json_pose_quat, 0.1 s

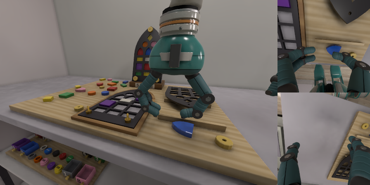R 375 -299 931, 0 0 -100, 0 100 0, 126, tips 0 -75 146, 12 74 147, -12 74 147. L 391 -48 867, 0 0 -100, -26 -97 0, 39, tips 0 29 130, 12 -28 131, -12 -28 131. Base. Camera 192 5 981, 95 5 -31, 6 -100 0
{"right": {"position": [0.375, -0.299, 0.931], "rotation": [0.000, -0.001, -1.000, 0.000], "gripper": 0.126, "thumb": [0.000, -0.075, 0.146], "index": [0.012, 0.074, 0.147], "middle": [-0.012, 0.074, 0.147]}, "left": {"position": [0.391, -0.048, 0.867], "rotation": [0.002, 0.991, -0.132, 0.002], "gripper": 0.039, "thumb": [0.000, 0.029, 0.130], "index": [0.012, -0.028, 0.131], "middle": [-0.012, -0.028, 0.131]}, "base": [0.000, 0.000, 0.000]}

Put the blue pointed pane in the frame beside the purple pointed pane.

{"left": {"position": [0.389, -0.049, 0.863], "rotation": [0.002, 0.994, -0.110, 0.000], "middle": [-0.012, -0.027, 0.131]}}
